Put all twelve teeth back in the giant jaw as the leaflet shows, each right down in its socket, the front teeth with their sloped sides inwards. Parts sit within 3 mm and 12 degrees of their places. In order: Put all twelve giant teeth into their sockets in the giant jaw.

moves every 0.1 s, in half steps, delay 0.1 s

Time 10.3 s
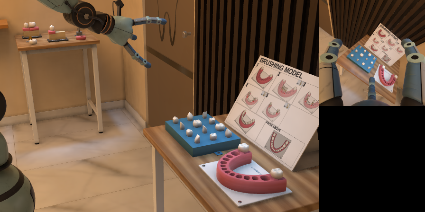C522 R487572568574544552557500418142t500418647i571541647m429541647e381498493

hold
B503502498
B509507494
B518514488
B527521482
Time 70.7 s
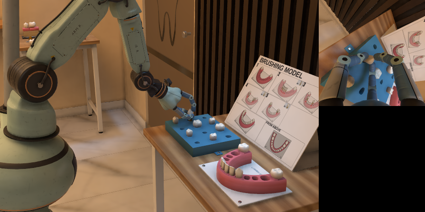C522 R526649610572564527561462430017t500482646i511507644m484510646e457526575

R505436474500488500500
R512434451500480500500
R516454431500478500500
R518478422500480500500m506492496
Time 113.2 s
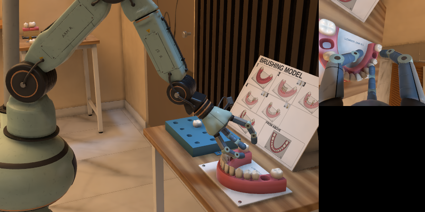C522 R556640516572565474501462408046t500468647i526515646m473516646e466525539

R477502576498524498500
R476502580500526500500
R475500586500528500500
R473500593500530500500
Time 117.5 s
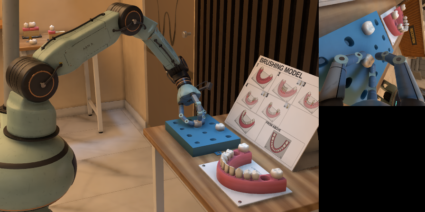C522 R531654595527561426429461442025t500477646i513508643m481513646e467558596

hold
Rm510489495
R498496500t500510496
R498486500
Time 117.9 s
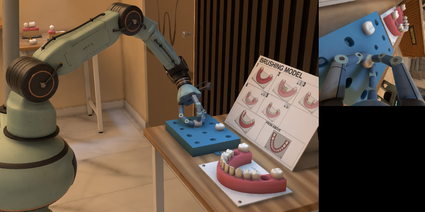C522 R531654595527561426429461442019t500478646i507504640m481514646e467558596

R500472500t500510496m511488494
R500456498500496500500
R501444492500490500500m509487494
R510436469500482500500
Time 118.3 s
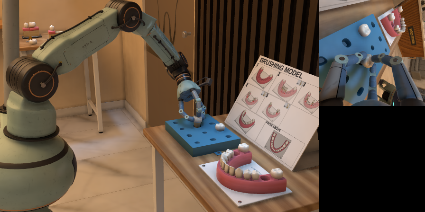C522 R532646595529561426430461440019t500478646i506504640m482514646e464550594

R521440442500472500500
R530460419500466500500
R534484405500466500500m508486494
R534496401500466500500
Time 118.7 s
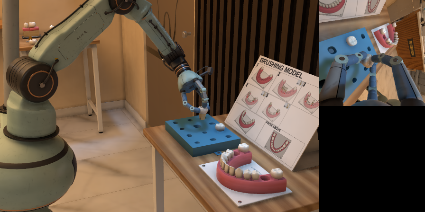C522 R537636581544561434445461426019t500478646i506504640m482514646e462535582

R536498402500466500500
R536500400500466500500
R534500401500466500500
R534500403500466500500
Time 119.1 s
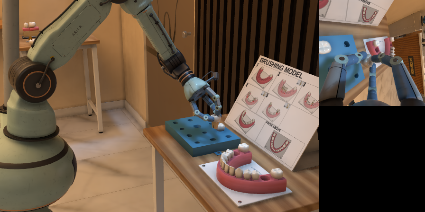C522 R545636560559561448465461415019t500478646i506504640m482513646e462527567

R536500402500466500500
R533500407500468500500m508485494
R530500415500470500500
R530500423500472500500
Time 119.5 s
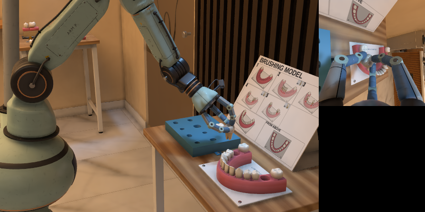C522 R553636539570562464488461409019t500477646i506504640m481513646e463523552

R529500429500474498500
R524500434500476498500
R524500438500476500500
R523498440500478500500
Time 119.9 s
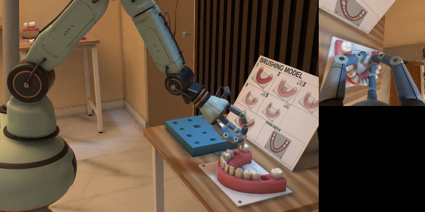C522 R559636524576562478505461408019t500477646i506504640m481512646e465524541

R523498442500480500500
R521500444500480500500
R521500444500478498500t501511496m507486495
R521502444500478498500
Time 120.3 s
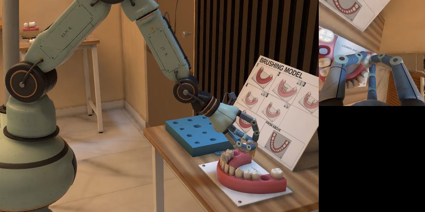C522 R564636511578562490519461410019t500477646i506504640m481512646e467526530

R521508444500480500500
R521518446500480500500
R517528456500480500500
R509530473500486500500
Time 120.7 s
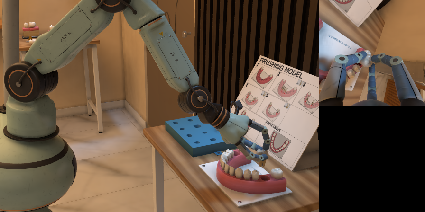C522 R568638501579561500531461413020t500477646i506504640m480512646e470531523

R503526492
R500514502
R500506502
R500502500
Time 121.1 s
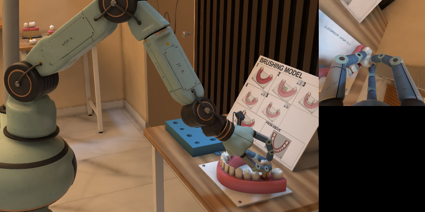C522 R569643498579561505536461415020t500477646i506504640m480512646e473536518

hold
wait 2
R500502498
R500504498498500498500
R500504498
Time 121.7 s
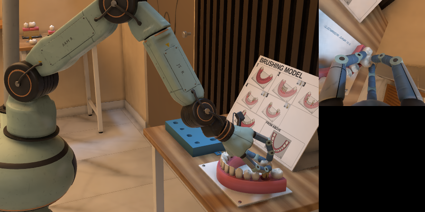C522 R570644497579561505536461415020t500477646i506504640m480512646e473536518

R498506498500502498500
R498508498500502498500
R500512500
R500512500
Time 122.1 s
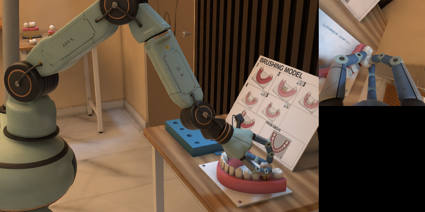C522 R569645497580560504535460415020t500477646i506504640m480512646e474537518

R500510500
R500510500
R500510500
R500510500
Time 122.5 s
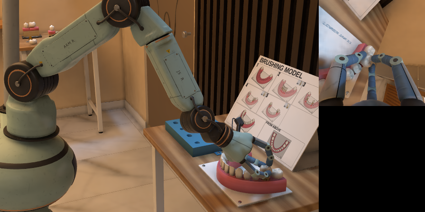C522 R569648497580560504535460415020t500477646i506504640m480512646e475539518

R500510500
R500512500
R500510500
R500510500
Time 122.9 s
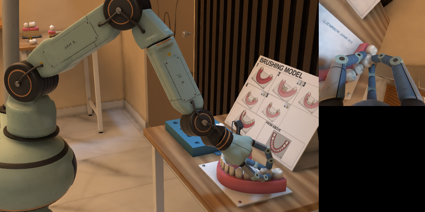C522 R569650497580560504535460415020t500477646i506504640m479511646e476541517

R500510500
hold
hold
Rt501509497m508492496
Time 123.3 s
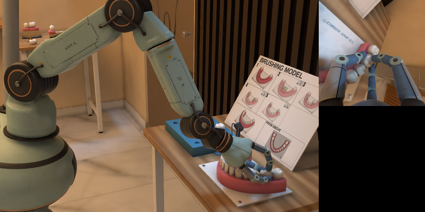C522 R569651497580560504534460415020t500477646i506504640m480512646e477541517

R500500498t500503499m502496499
R500488498t500499500i501501500m499500500
R500472502t500497500i503502500m497501500
R495454522500496500500t500495500i505503501m496502500
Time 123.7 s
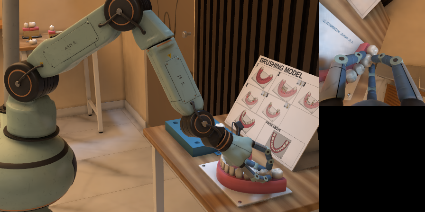C522 R570648497580560504535460415024t500475647i507504640m478513647e475539518

R490448547500494500500t500491500i514508504m493504500
R485462577500492500500t500494500i515509505m495503500
R480482598500490502500t500498500i514508505m498501500
R479496606500490502500i509505503
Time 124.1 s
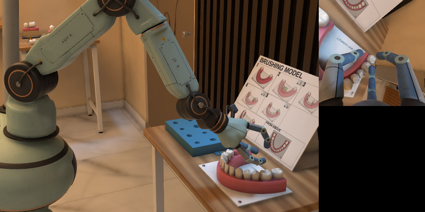C522 R566640513579560509540460417044t500468647i522513645m472516647e471531526

R479500608500490500500
R477502608500490500500
R477500606502490502500
R479500608502490502500i501501500
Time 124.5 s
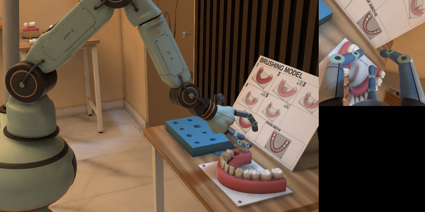C522 R561640537578561514546460420046t500469647i526515646m473515647e469527537

R479500608500490500500
R477500610500490500500
R477500610500488500500
R479500608500488502500
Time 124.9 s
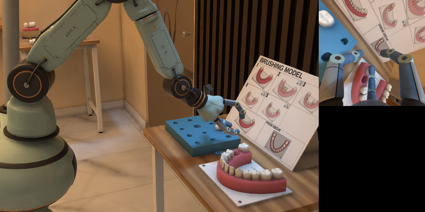C522 R557640558577561519551460424047t500469647i527516646m473515647e467526545

R479502606500490502500
R480504600502490500500
R481508588502492500500
R489512557500494500500
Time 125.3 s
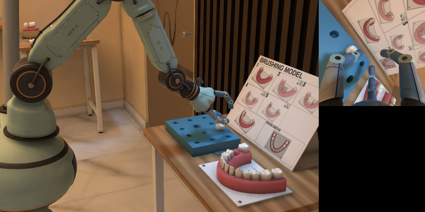C522 R552641583575561525557461428047t500469647i527516646m473515647e465526558

R494516530
R499512510
hold
R500502500
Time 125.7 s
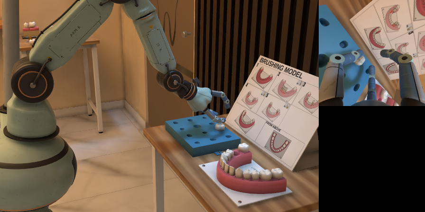C522 R551644587575561526558460429047t500469647i527516646m473515647e466528560

hold
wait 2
R500508500500498500500
R500516500
R500524500
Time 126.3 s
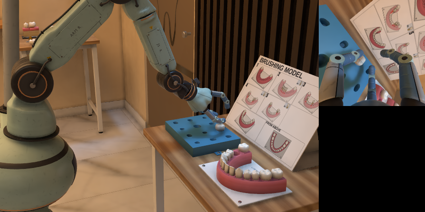C522 R551644587574561527558460429047t500469647i527516646m473515647e466528560

R500530500
R500532500
R500526500
R498520500
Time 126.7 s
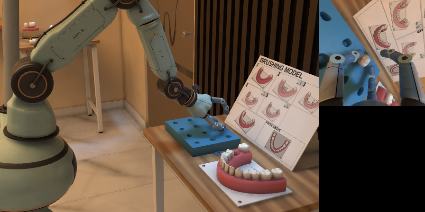C522 R551651587574561527558460429047t500469647i527516646m473515647e471534561

R500512500
hold
R500502500
hold
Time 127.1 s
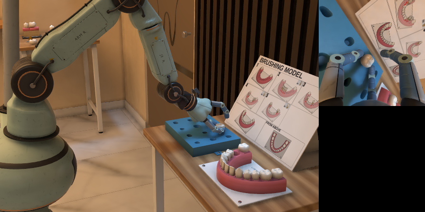C522 R551654587574561527558460429047t500469647i527516646m473515647e472535561

hold
Rt500507500i495497500m506497500
R500502500t500513500i490494500m511494500
Rt500512500i490494500m511494500
Rt500501500i496497500m502498500
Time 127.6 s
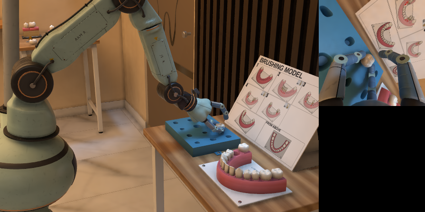C522 R551654587574561527558460429031t500477648i520512647m479514648e472535561

Ri496497500m500499499
Rt500508497i496498498m508493496
Rt500513495i491495495m513491494
Rt500516494i488493493m517489492
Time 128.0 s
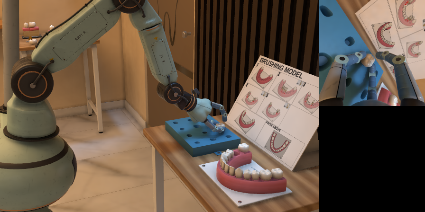C522 R551654587574561527558460429026t500478647i514508645m480514647e472535561

Ri491495495m516488492
Ri495497498m515486492
R502496498i499499500
R502486498
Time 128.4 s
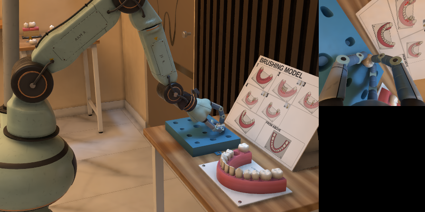C522 R551654587574561527558461429019t500479647i506503641m481515647e472535561

R500472498
R500454498500498502500
R501442492500496502500t500512495i499500499m513484492
R502438464500492500500
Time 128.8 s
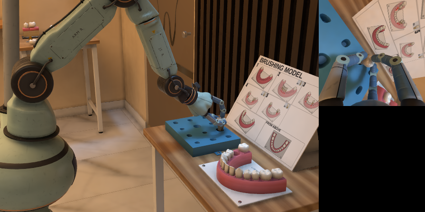C522 R552644586573562528560461430019t500479647i507503641m482515647e467528559

R506442434500488500500
R509460410500486500500
R508484398500486500500i498501499m512483492
R509498394500486500500
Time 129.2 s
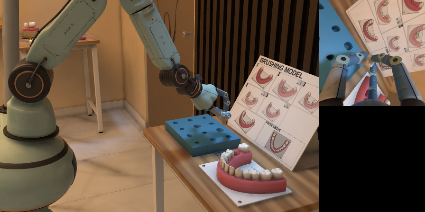C522 R553636571571562534565461435019t500479647i507503640m482515647e463523550

R509500392500486500500
R509502390500486500500
R509506396500488500500m512482492
R509518408500488500500
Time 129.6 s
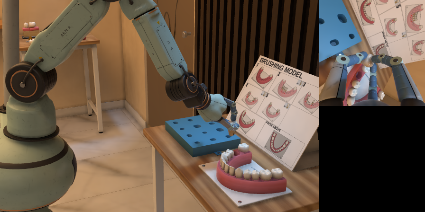C522 R555636545567561542572461443019t500479647i506504640m482515647e466525532

R507530428500490500500
R505532460
R501526488498498500500
R500516500
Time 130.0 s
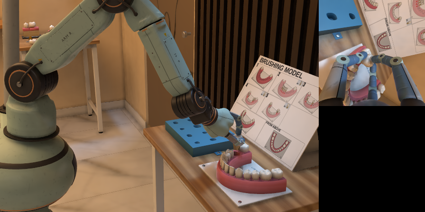C522 R556642535565561545575461446019t500479647i505505640m482515647e471531525

hold
R500502500i499499500m511482492
hold
hold
